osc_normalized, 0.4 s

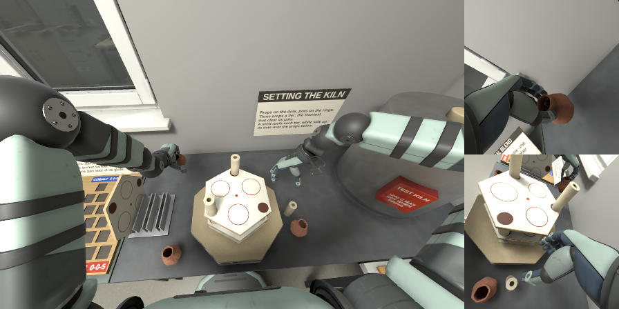R 401 -211 228, -35 -10 -93, 53 80 -28, 62, tips 13 2 104, 18 77 105, 3 76 105, -11 77 102. L 579 203 189, 33 0 -94, -94 1 -33, 33, tips 12 -15 105, 18 -60 105, 3 -62 106, -11 -55 102. Base. Head -4 49. Camera 133 -6 698, 66 -5 -75, -7 -100 0

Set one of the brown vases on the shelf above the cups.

[-0.133, -0.286, -0.527, 0.328, -0.105, 0.368, -0.55, 0.000, 0.000, 0.000, 0.000, 0.000, 0.000, 0.000, 0.000, 0.000, 0.000, 0.000, 0.000, -0.406, -0.461, 0.377, 0.005, -0.011, -0.001, 0.55, 0.000, 0.000, 0.000, 0.000, 0.000, 0.000, 0.000, 0.000, 0.000, 0.000, 0.000, 0.000, 0.000, 0.000, 0.000, 0.000, 0.000]
